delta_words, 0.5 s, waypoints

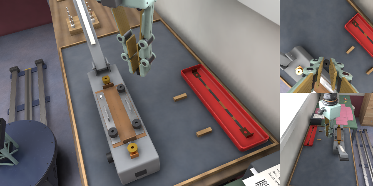R -38 337 417, 1 100 0, 85 0 -53, 18. Camera 1245, -8 72 69, 99 11 0

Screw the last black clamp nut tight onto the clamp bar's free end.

R left 44 up 2 near 23 ccw 42 close 18
